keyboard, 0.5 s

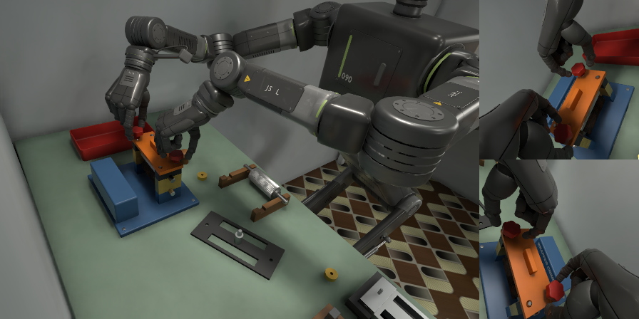R -192 402 609, 0 100 1, -22 1 -98, 23, tips 15 22 124, 16 73 126, 6 45 63, -10 42 56, -22 42 51. L -85 402 533, 0 100 -1, 100 0 10, 23, tips 14 -20 124, 15 -73 125, 7 -43 69, -9 -40 60, -21 -40 55. Base. Camera 544, 9 60 80, 99 -14 0

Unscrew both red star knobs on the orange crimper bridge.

R> d1 s1 e42 x1 index -1 0 -1 middle 0 -1 10 ring 0 -1 5 little 0 -1 7 L> s1 e42 x1 middle -1 -1 4 ring 0 0 2 little 0 1 3
